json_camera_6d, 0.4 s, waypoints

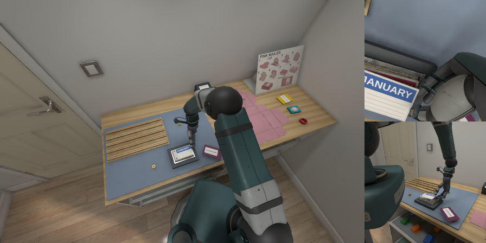R 56 142 853, 3 100 -4, 18 4 98, 14, tips 16 32 124, 21 61 125, 4 61 125. Base. Head 26 57. Camera 875, 0 -54 -84
{"arm": {"position": [0.056, 0.142, 0.853], "rotation": [-0.984, 0.033, 0.175, 0.176, 0.037, 0.984], "gripper": 0.014, "thumb": [0.016, 0.032, 0.124], "index": [0.021, 0.061, 0.125], "middle": [0.004, 0.061, 0.125]}, "base": [0.000, 0.000, 0.000], "head": [0.456, 1.001]}

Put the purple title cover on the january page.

{"arm": {"position": [0.069, 0.122, 0.848], "rotation": [-0.985, -0.039, 0.168, 0.170, -0.070, 0.983], "gripper": 0.012, "thumb": [0.016, 0.032, 0.124], "index": [0.021, 0.060, 0.125], "middle": [0.004, 0.062, 0.126]}, "base": [0.000, 0.000, -0.001], "head": [0.454, 1.000]}
